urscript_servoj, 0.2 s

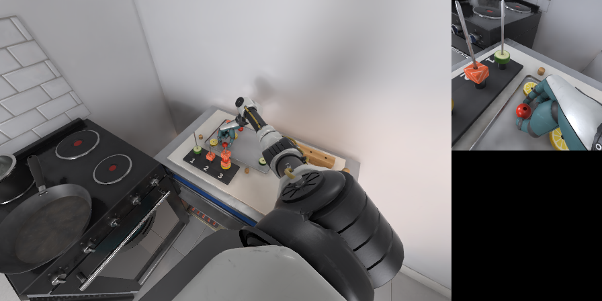R joints 29 40 55 75 -80 -42, 477 -443 41, -17 35 -92, 90 43 0, 16, tips 15 23 124, 15 64 126, 7 44 71, -10 40 63, -21 39 57. Torso joints 451. Base. Head -43 50. Camera 48 -58 688, 47 -43 -77, -68 -73 0
servoj([0.5137, 0.6977, 0.9605, 1.3127, -1.4025, -0.7410])
rq_move(213)
set_thumb([0.015, 0.023, 0.124])
set_index([0.015, 0.064, 0.126])
set_middle([0.007, 0.044, 0.071])
set_ring([-0.010, 0.040, 0.063])
set_little([-0.021, 0.039, 0.057])
set_torso([0.451])
set_base([0.000, 0.000, 0.0000])
set_head([-0.7453, 0.8799])

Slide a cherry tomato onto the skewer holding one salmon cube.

servoj([0.4615, 0.7426, 1.1187, 1.3621, -1.4300, -0.6338])
rq_move(254)
set_thumb([0.015, 0.031, 0.123])
set_index([0.016, 0.057, 0.124])
set_middle([0.007, 0.044, 0.068])
set_ring([-0.010, 0.040, 0.061])
set_little([-0.021, 0.039, 0.055])
set_base([0.000, 0.000, 0.0002])
